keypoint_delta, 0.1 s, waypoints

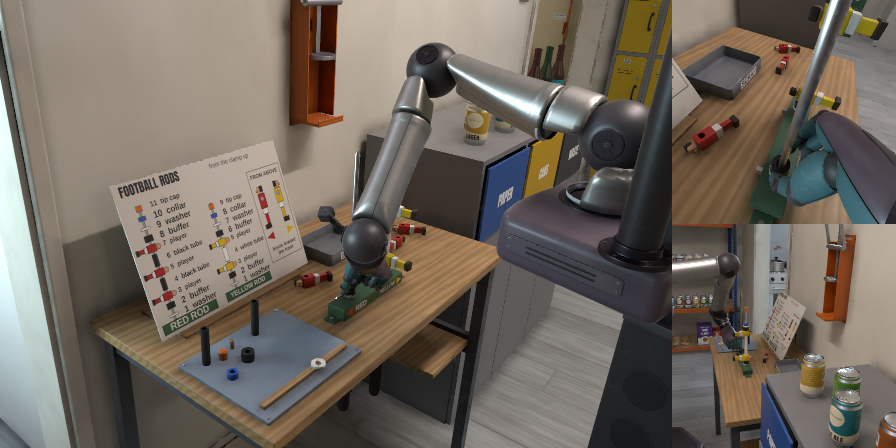R 54 604 1045, -34 90 27, 62 0 79, 8, tips 15 31 124, 15 64 125, 7 45 62, -10 43 56, -22 42 51. Base. Camera 652, 2 41 91, 100 -4 0

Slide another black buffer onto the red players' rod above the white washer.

R500499501503501503497501496t500499500i500501500m500500500r500499500l500500500 B500500500
